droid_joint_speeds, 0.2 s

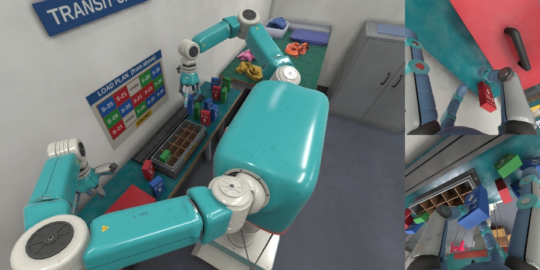R joints 109 63 -93 110 -62 72 45, 415 -168 192, -4 16 -99, -95 -31 -1, 19, tips 0 -16 124, 88 0 115, 0 17 124, -87 0 116. L joints 92 75 -91 99 -80 80 -132, 478 367 122, 1 7 -100, -99 -12 -2, 27, tips 0 21 123, 94 0 111, 0 -20 123, -93 0 112. Torso joints 428. Base. Camera -2 472 744, 33 -60 -73, -88 -47 -2

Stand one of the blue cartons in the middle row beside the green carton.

[0.28, -0.76, -0.05, -0.17, 0.06, -0.30, 1.02, 0.96, 0.000, 0.000, 0.000, 0.000, 0.000, 0.000, 0.000, 0.000, 0.000, 0.000, 0.000, 0.000, -0.21, 0.17, 0.04, -0.81, 0.18, -0.01, -0.79, 0.79, 0.000, 0.000, 0.000, 0.000, 0.000, 0.000, 0.000, 0.000, 0.000, 0.000, 0.000, 0.000, -0.001, 0.000, 0.000, 0.00]
